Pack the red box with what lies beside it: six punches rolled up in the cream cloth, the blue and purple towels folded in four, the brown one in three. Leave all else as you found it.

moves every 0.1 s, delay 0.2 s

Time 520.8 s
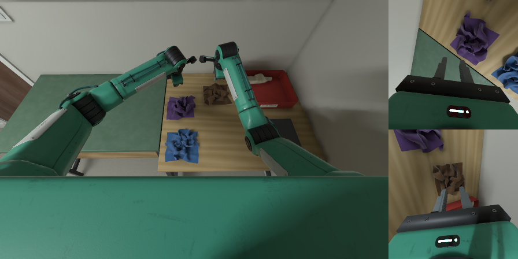C560 R527647416492591541490459591030e560623310 L474646407488591539532541415030e411598323 E500560

R493505465496508501500 L491505471497496498500
R493505464496508501500e491515481 L491506470496496498500
R493506462496508501500e490516479 L490506469496495498500
R493507461495508501500e491515479 L490506469496495498500
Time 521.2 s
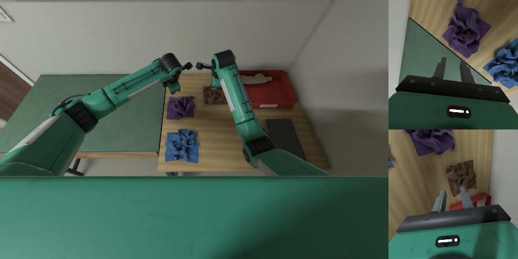C560 R524649402495593537501463593033e559630302 L470649395488593535538536415033e404602319 E500560

R492508461495508501503e491514478 L491507468496495498500e484506488
R492508461496508501500 L491508468496495498503
R492510460496509501500 L491509467497495498500
R491511460495509501500 L491509467497495498500
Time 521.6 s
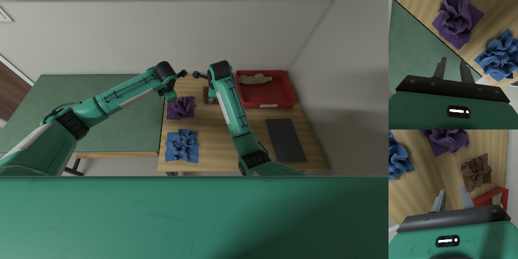C560 R521652386498595531513469594036e555638292 L466652382489595528545530416034e397605313 E500560

R490511460495509501500 L490509467496495498500
R491512460495509501500 L491510468496496498500
R491513461495508501500 L491511468496496498500
R491514461495508501500 L491512467496495498500
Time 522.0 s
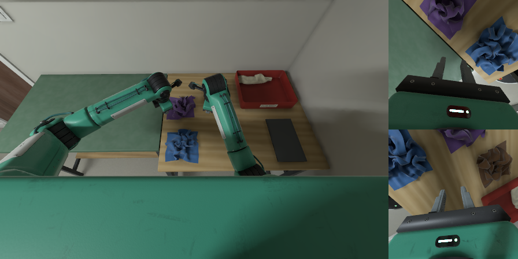C560 R517657370500597525526475593036e552644281 L462656369490597523552525418036e390609306 E500560

R491514462496509501503e487508470 L492511468496495498503
R491515464496509501500e486507470 L492512469496495498500
R490517464496508501500e490506472 L493513469496495498500
R491518466496508501500e503506478 L493514470496495498500
